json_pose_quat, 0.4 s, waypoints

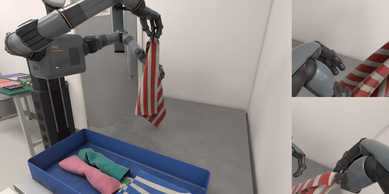R 649 82 1286, 10 32 -94, 28 90 34, 0, tips 17 43 121, 24 56 124, 6 56 123, -13 51 121. L 592 217 1074, 19 -87 -46, -98 -21 -1, 35, tips 17 -21 124, 26 -72 125, 6 -73 124, -15 -73 121. Base. Camera 1004 -626 1260, -46 83 -32, 88 48 0
{"right": {"position": [0.649, 0.082, 1.286], "rotation": [0.027, 0.146, 0.974, 0.169], "gripper": 0.000, "thumb": [0.017, 0.043, 0.121], "index": [0.024, 0.056, 0.124], "middle": [0.006, 0.056, 0.123], "ring": [-0.013, 0.051, 0.121]}, "left": {"position": [0.592, 0.217, 1.074], "rotation": [0.322, 0.664, -0.539, 0.405], "gripper": 0.035, "thumb": [0.017, -0.021, 0.124], "index": [0.026, -0.072, 0.125], "middle": [0.006, -0.073, 0.124], "ring": [-0.015, -0.073, 0.121]}, "base": [0.000, 0.000, 0.000]}

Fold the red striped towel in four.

{"right": {"thumb": [0.019, 0.059, 0.114], "index": [0.023, 0.043, 0.119], "middle": [0.006, 0.051, 0.121]}, "left": {"position": [0.579, 0.193, 1.070], "rotation": [0.306, 0.691, -0.482, 0.442], "gripper": 0.039, "thumb": [0.017, -0.019, 0.124], "index": [0.026, -0.074, 0.125], "middle": [0.006, -0.075, 0.124], "ring": [-0.015, -0.076, 0.121]}}
